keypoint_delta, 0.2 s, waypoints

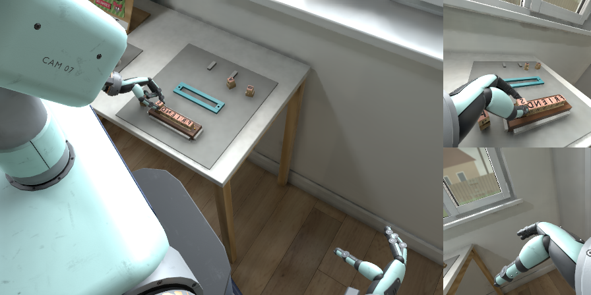R 216 669 223, -28 43 86, 94 -6 33, 81, tips 13 -10 103, 18 89 104, 3 90 105. L -224 788 669, 62 61 -49, -56 -10 -83, 5, tips 14 -26 104, 13 -51 105, 5 -38 53. Base. Camera 832, -5 84 55, 100 6 0

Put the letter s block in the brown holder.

R500500500 L493505491511504517505500509t499493497i501507498m500500500 B500500500
